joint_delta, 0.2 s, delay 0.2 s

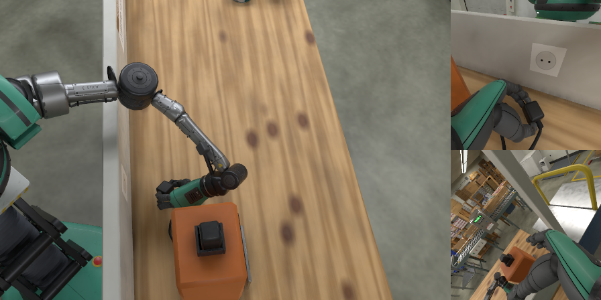R joints 84 48 -32 119 -95 78 -67, 418 -51 506, 6 94 -33, 95 -16 -27, 96, tips 15 -12 123, 21 106 124, 4 106 125, -13 107 122, -28 104 102. L joints 68 62 -81 69 -54 109 104, 341 363 47, -65 4 -76, 12 99 -5, 36, tips 15 -20 124, 24 -71 125, 6 -71 125, -10 -43 56, -22 -42 51. Torso joints 321. Camera 740 55 1175, -28 39 -88, 79 61 3

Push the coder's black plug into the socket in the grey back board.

L500487495490473513458485t503480496i499511498m499511496r500500500l501501500
